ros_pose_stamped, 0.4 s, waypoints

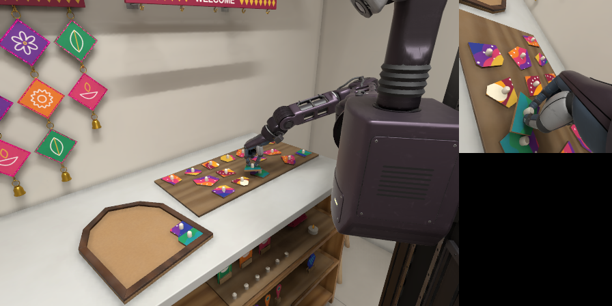R 349 -386 823, 4 -1 -100, 100 -1 4, 3, tips 13 27 104, 13 49 106, 6 37 60, -8 34 54, -18 33 49. Base. Camera 204 484 1255, 23 -88 -40, -97 -24 -3
pose: {position: {x: 0.3493, y: -0.3861, z: 0.8228}, orientation: {x: 0.711, y: 0.703, z: 0.012, w: 0.019}}
gripper: {position: 0.0030}
thumb: {thumb_x: 0.0126, thumb_y: 0.0273, thumb_z: 0.1045}
index: {index_x: 0.0131, index_y: 0.0491, index_z: 0.1058}
middle: {middle_x: 0.0057, middle_y: 0.0366, middle_z: 0.0603}
ring: {ring_x: -0.0081, ring_y: 0.0336, ring_z: 0.0542}
little: {little_x: -0.0177, little_y: 0.0329, little_z: 0.0488}
base: {forward: 0.0000, left: 0.0000, turn_left: 0.000}

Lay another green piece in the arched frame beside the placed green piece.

pose: {position: {x: 0.4027, y: -0.2258, z: 0.8220}, orientation: {x: 0.587, y: 0.809, z: 0.013, w: 0.016}}
gripper: {position: 0.0000}
thumb: {thumb_x: 0.0134, thumb_y: 0.0305, thumb_z: 0.1040}
index: {index_x: 0.0140, index_y: 0.0457, index_z: 0.1046}
middle: {middle_x: 0.0057, middle_y: 0.0365, middle_z: 0.0602}
ring: {ring_x: -0.0081, ring_y: 0.0337, ring_z: 0.0549}
little: {little_x: -0.0176, little_y: 0.0329, little_z: 0.0487}
